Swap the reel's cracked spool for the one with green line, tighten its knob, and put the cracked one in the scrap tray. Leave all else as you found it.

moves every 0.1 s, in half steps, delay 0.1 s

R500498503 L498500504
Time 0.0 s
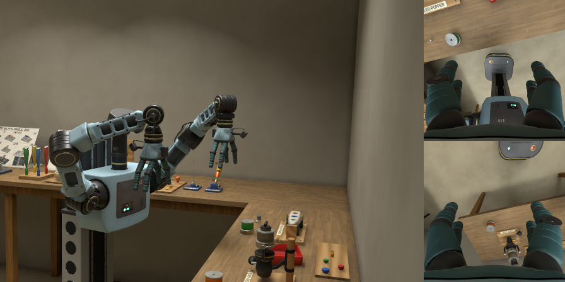C506 R454579625500600500546500589112t519434631i519566631m481566631r481434631e383553625 L513571693500600500454500411112t519566631i519434631m481434631r481566631e479553751

R500496503 L498496504
R500488503e503490500 L498490504e500492497
R498478504e502478499 L500478503e500480497
R498464504e502464499 L500464503e502464499
R498450504e502452499 L500450503e500454497
R498438501e504442502 L498438504e499448491
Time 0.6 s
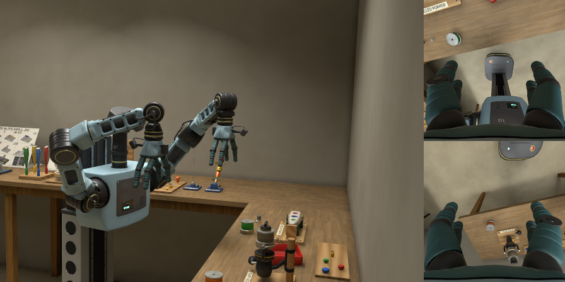C506 R454576625500600500546500589112t519434631i519566631m481566631r481434631e383548625 L513568693500600500454500411112t519566631i519434631m481434631r481566631e479549751

R498430501e505438504 L498430504e491444484
R500430503e505438504 L498430504e488442484
R500434503e504440502 L498434501e492442489
R498438504e503440500 L498438501e498442494
R500438503e503440500 L500440503e502442499
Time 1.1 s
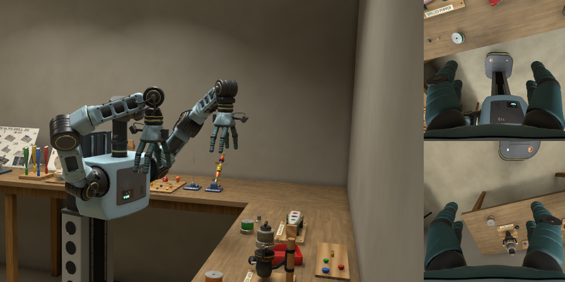C506 R454563625500600500547500589112t519434631i519566631m481566631r481434631e384537626 L512555693500600500454500411112t519566631i519434631m481434631r481566631e477537749

R500438503e503440500 L498440504e502442499
R500442503e503442500 L499442506e504444502
R498442504e503442500 L498442504e502444499
R498440504e503442500 L498440504e499444496
R498442504e502442499 L498442504e503444498
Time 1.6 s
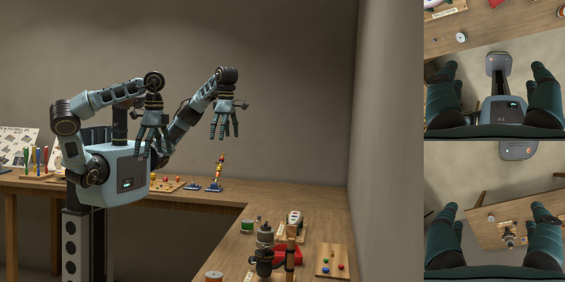C506 R454551625500600500546500589112t519434631i519566631m481566631r481434631e384525626 L513543693500600500454500411112t519566631i519434631m481434631r481566631e478526749

R500442503e503442500 L498442504e504444499
R500442503e503442500 L500444503e504446499
R500438503e503442500 L500440503e498444494
R498438504e503440500 L498440504e498442494
R498438504e503440500 L498440504e499442496
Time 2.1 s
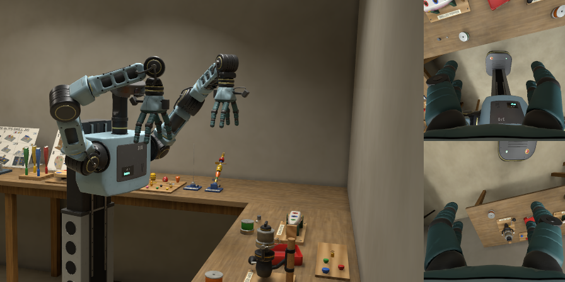C506 R454540625500600500546500589112t519434631i519566631m481566631r481434631e384513626 L513532693500600500454500411112t519566631i519434631m481434631r481566631e477514749

R498440504e503440500 L498440504e500444497
R498440504e503442500 L498442504e503444498
R500444503e502442499 L498444504e506446501
R500450503e500444497 L498450504e513446508
R500460503e499452496 L498460504e514452512
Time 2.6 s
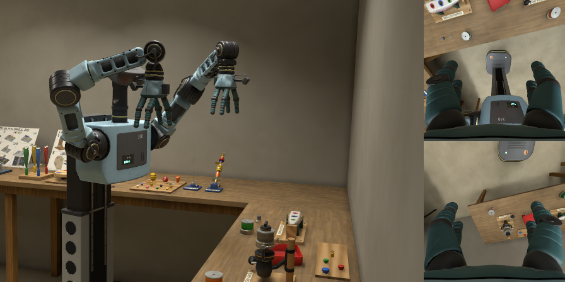C506 R454528625500600500546500589112t519434631i519566631m481566631r481434631e384502626 L513520693500600500454500411112t519566631i519434631m481434631r481566631e478503750

R498474504e499468496 L498474504e509466509
hold
hold
hold
hold
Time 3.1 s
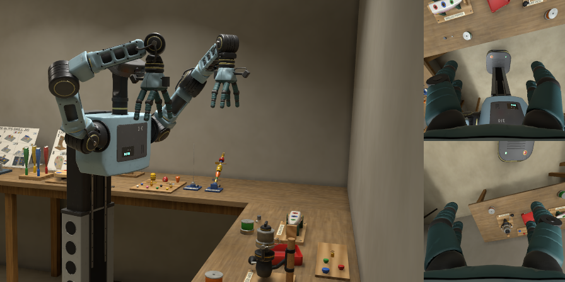C506 R454525625500600500546500589112t519434631i519566631m481566631r481434631e383498625 L513516693500600500454500411112t519566631i519434631m481434631r481566631e479498751

hold
B505496500
B513490500
B522483500
B531476500
L505502489 B539470500
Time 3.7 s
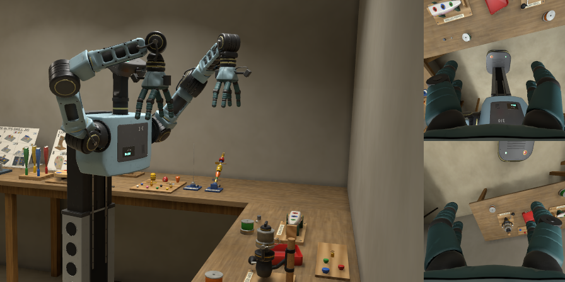C506 R457524619500600500546500589112t519434631i519566631m481566631r481434631e388498616 L515516687500600499454500411112t519566631i519434631m481434631r481566631e484499741

B545466500
R499500496 B549463500
L497498502 B552460500
B553459500
B552460500
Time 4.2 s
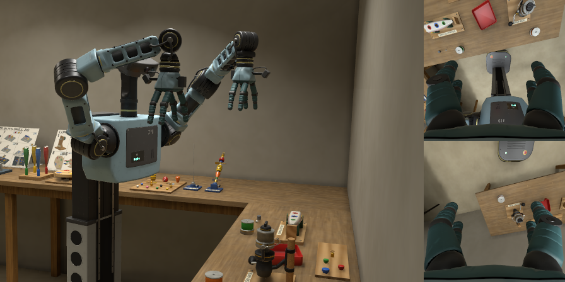C506 R472524589500600500546500589112t519434631i519566631m481566631r481434631e402498585 L530516656500600500454500411112t519566631i519434631m481434631r481566631e498498711

B550462500
B546465499
B541469499
B534475500
B525481501
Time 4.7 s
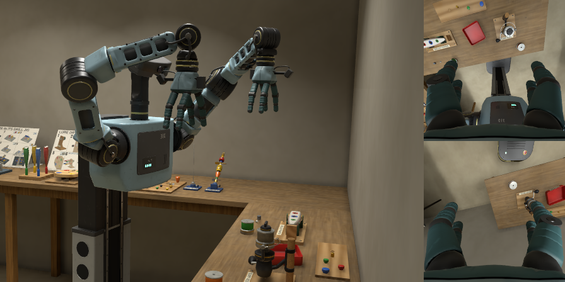C506 R485525559500600500547500588112t519434631i519566631m481566631r481434631e414498559 L543517627500600500454500411112t519566631i519434631m481434631r481566631e510498685

B516488500
B507494500
hold
hold
hold
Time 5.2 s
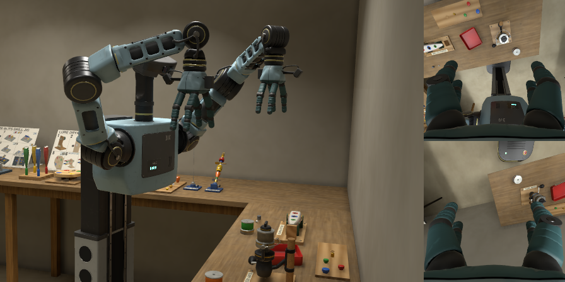C506 R487524554500600500546500589112t519434631i519566631m481566631r481434631e416498554 L546516622500600500454500411112t519566631i519434631m481434631r481566631e512498680

hold
hold
hold
hold
hold
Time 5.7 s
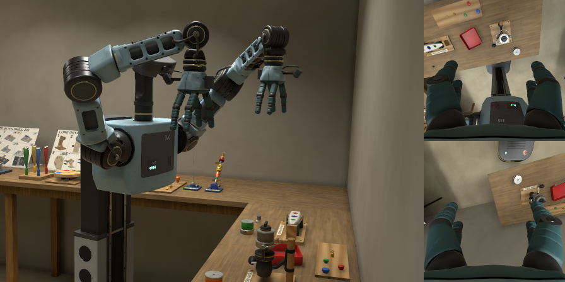C506 R488525553500600500547500589112t519434631i519566631m481566631r481434631e416498554 L546517621500600500454500411112t519566631i519434631m481434631r481566631e512498680

hold
hold
hold
L508528519500486500500
L518560539500470500500
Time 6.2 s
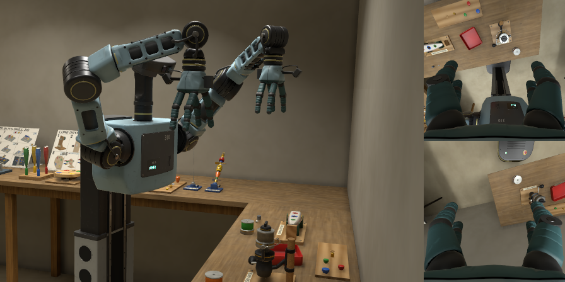C506 R488524554500600500547500589112t519434631i519566631m481566631r481434631e417498554 L546517621500600500454500411112t519566631i519434631m481434631r481566631e513498681

L528598563500452500500
L535624580498440501500
L538640588498432501500e533510619
L540646590498424501500e536526612
L538648588500418500500e543544605
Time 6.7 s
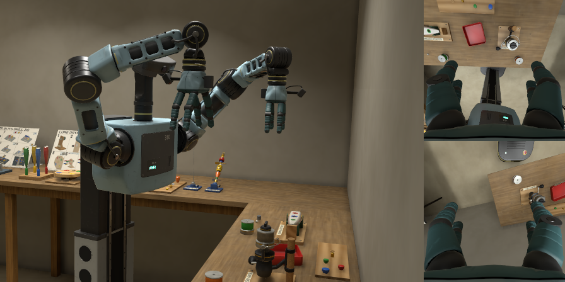C506 R488524554500600500547500589112t519434631i519566631m481566631r481434631e417498554 L553537634500600500487500401112t519566631i519434631m481434631r481566631e520499703

L538650588500414500500e551562599
L538650588500414500500e549574593
L538648588500412500500e544584586
L539644585500414500500e539588578
L535636580500416500500e532588568
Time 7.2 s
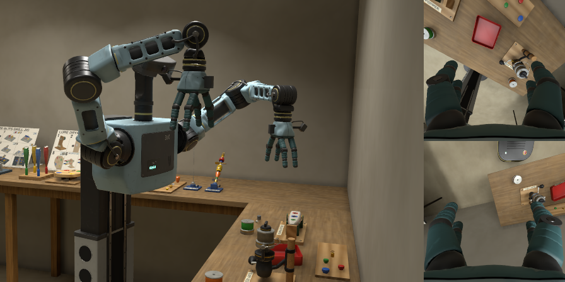C506 R488524554500600500547500589112t519434631i519566631m481566631r481434631e417498554 L561567650500600500544500410112t519566631i519434631m481434631r481566631e529513722

L531620571500420500500e524578557
L527602562502426499500e517570547
L522578548502434499500e512556533
L516558536502444499500e506540525
L508534521500462500500
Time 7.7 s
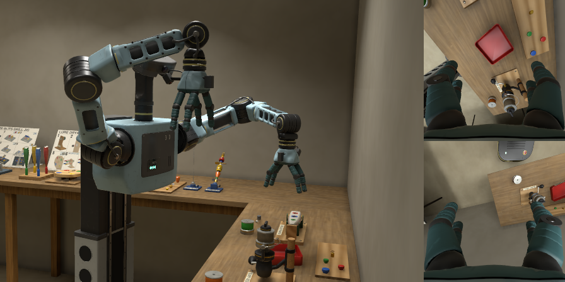C506 R488524554500600500547500589112t519434631i519566631m481566631r481434631e416498554 L567588663500600500582500443112t519566631i519434631m481434631r481566631e532526731

L503518510
hold
hold
hold
hold
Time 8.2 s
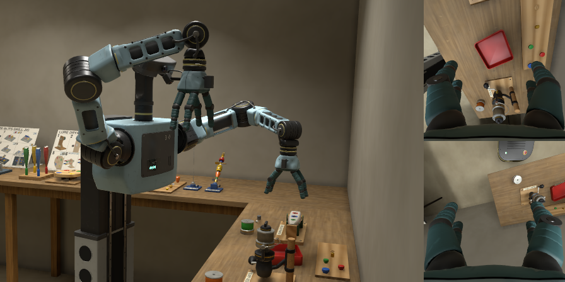C506 R488524554500600500547500589112t519434631i519566631m481566631r481434631e416498554 L568592665500600500589500454112t519566631i519434631m481434631r481566631e532527732

hold
hold
L497496502
hold
hold
L496498501
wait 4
R496498501500500497500
R496496498499502496500
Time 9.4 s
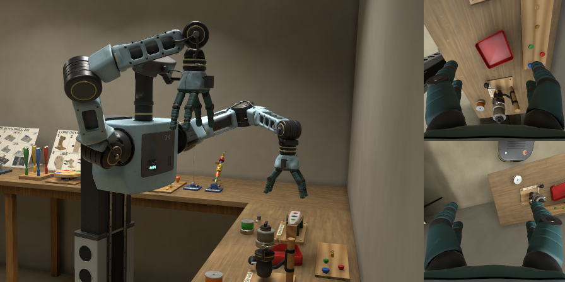C506 R488524554500600500547500589112t519434631i519566631m481566631r481434631e416498554 L568591665500600500589500454112t519566631i519434631m481434631r481566631e532527732

R494494495499502491500e485498503
R493492493498504487500e475498506
R491490491498504480500e463498507
R489488488497504475500e455500505
R488486487498506470500e446504507
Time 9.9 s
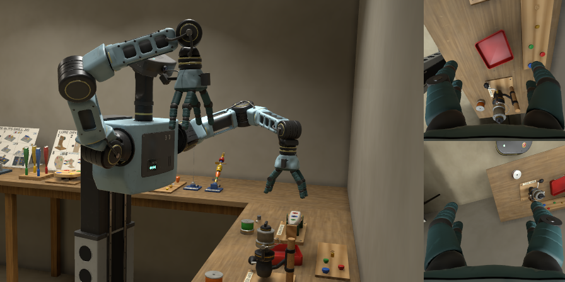C506 R487523552510600499548496587112t519434631i519566631m481566631r481434631e411498555 L568591665500600500589500454112t519566631i519434631m481434631r481566631e532527732

R486484483498506467500e439508507
R486484483499506461500e431512510
R486482483500504458500e425518509
R487480485501504453500e420526508
R487478489502504447500e417534508
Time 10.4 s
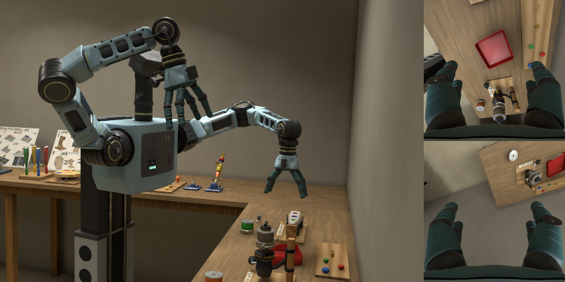C506 R485520549535594498549484586112t519434631i519566631m481566631r481434631e397501556 L568591665500600500589500454112t519566631i519434631m481434631r481566631e532527732

R490476493504502443500e414544507
R492474499506500439500e416554506
R495470506506496437500e420564501
R499466516507494431500e424574497
R504462527508490428500e434582493
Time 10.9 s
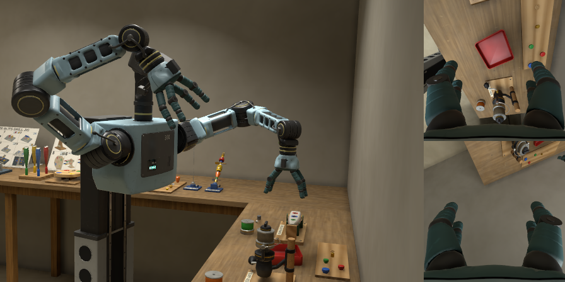C506 R485514548570572501537463585112t519434631i519566631m481566631r481434631e380512557 L568591665500600500589500454112t519566631i519434631m481434631r481566631e532527732

R526478499498488425500e454598474
R563506457478488425500e489614444
R603534441457486423500e528628419
R636542469439478421500e561630407
R649512529425470409500e586614411
